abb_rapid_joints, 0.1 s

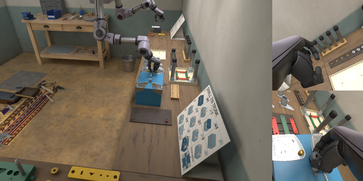R joints 0 26 89 51 -63 -47, 444 -373 975, -1 -2 -100, 76 65 -2, 16, tips 14 29 124, 22 61 125, 5 58 125, -12 41 58, -27 39 53. L joints -3 24 123 15 -79 17, 461 359 1163, 5 0 -100, -100 -8 -5, 7, tips 15 -31 108, 22 -62 109, 5 -43 74, -11 -40 66, -27 -38 59. Torso joints 717. Base. Camera 491 -1648 1623, -11 83 -55, 99 14 0
T_ROB_R: MoveAbsJ [-0.3,26.4,89.4,51.5,-63.0,-47.4], vmax, fine, tool0;
T_ROB_R: g_MoveTo 15.9;
T_ROB_R: Set_thumb [14.3,28.9,124.1];
T_ROB_R: Set_index [21.7,61.2,124.9];
T_ROB_R: Set_middle [5.0,58.4,125.2];
T_ROB_R: Set_ring [-11.5,40.8,57.9];
T_ROB_R: Set_little [-27.4,38.8,52.7];
T_ROB_L: MoveAbsJ [-2.8,23.9,123.0,14.9,-79.1,17.3], vmax, fine, tool0;
T_ROB_L: g_MoveTo 7.2;
T_ROB_L: Set_thumb [15.2,-30.6,108.1];
T_ROB_L: Set_index [22.3,-62.4,109.4];
T_ROB_L: Set_middle [5.0,-43.2,74.0];
T_ROB_L: Set_ring [-11.3,-40.3,65.8];
T_ROB_L: Set_little [-27.1,-37.9,59.4];
Set_torso [716.7];
Set_base [0.0,0.0,0.0];

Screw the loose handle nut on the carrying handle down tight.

T_ROB_R: MoveAbsJ [-6.1,20.5,94.9,28.5,-52.7,-14.9], vmax, fine, tool0;
T_ROB_R: g_MoveTo 0.9;
T_ROB_R: Set_thumb [17.1,44.4,119.4];
T_ROB_R: Set_index [20.7,53.8,122.9];
T_ROB_R: Set_middle [5.0,50.3,121.9];
T_ROB_R: Set_ring [-11.5,41.3,56.7];
T_ROB_R: Set_little [-27.4,39.7,51.0];
T_ROB_L: MoveAbsJ [-2.8,24.0,123.0,14.8,-79.0,17.3], vmax, fine, tool0;
T_ROB_L: g_MoveTo 7.4;
T_ROB_L: Set_thumb [15.3,-31.3,108.1];
T_ROB_L: Set_index [22.5,-62.6,109.4];
T_ROB_L: Set_middle [5.0,-43.5,73.5];
T_ROB_L: Set_ring [-11.5,-40.2,65.3];
T_ROB_L: Set_little [-27.2,-37.9,59.5];
